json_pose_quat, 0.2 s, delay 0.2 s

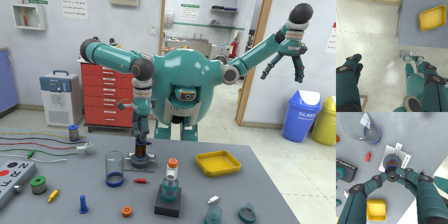R 551 -193 127, 0 0 -100, -92 -39 0, 18, tips 0 -18 144, 12 15 145, -12 18 146. L 376 356 337, 0 0 -100, 0 -100 0, 126, tips 0 75 145, 12 -74 147, -12 -74 147. Base. Camera 1199 -143 500, -92 6 -39, 2 100 8
{"right": {"position": [0.551, -0.193, 0.127], "rotation": [0.001, -0.832, 0.554, -0.002], "gripper": 0.018, "thumb": [0.000, -0.018, 0.144], "index": [0.012, 0.015, 0.145], "middle": [-0.012, 0.018, 0.146]}, "left": {"position": [0.376, 0.356, 0.337], "rotation": [0.000, 1.000, 0.001, 0.000], "gripper": 0.126, "thumb": [0.000, 0.075, 0.145], "index": [0.012, -0.074, 0.147], "middle": [-0.012, -0.074, 0.147]}, "base": [0.000, 0.000, 0.000]}

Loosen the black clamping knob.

{"right": {"position": [0.550, -0.192, 0.128], "rotation": [0.001, -0.885, 0.466, -0.002], "gripper": 0.028, "thumb": [0.000, -0.024, 0.145], "index": [0.012, 0.022, 0.146], "middle": [-0.012, 0.024, 0.146]}, "left": {"position": [0.376, 0.357, 0.337]}}
